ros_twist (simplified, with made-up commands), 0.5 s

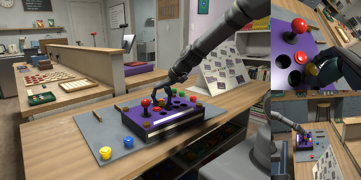R 450 84 79, 0 0 -100, 85 53 0, 32, tips 13 17 105, 20 62 106, 5 62 105. Base. Camera -61 498 358, 82 -47 -31, -51 -86 -6

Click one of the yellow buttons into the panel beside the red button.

twist: {linear: {x: 0.000, y: 0.001, z: -0.002}, angular: {x: 0.00, y: 0.00, z: 0.00}}
gripper: {position: 0.037}
thumb: {thumb_x: 0.000, thumb_y: -0.003, thumb_z: 0.000}
index: {index_x: 0.000, index_y: 0.002, index_z: 0.000}
middle: {middle_x: 0.000, middle_y: 0.002, middle_z: 0.000}
cmd_vel: {linear: {x: 0.000, y: 0.000}, angular: {z: 0.000}}
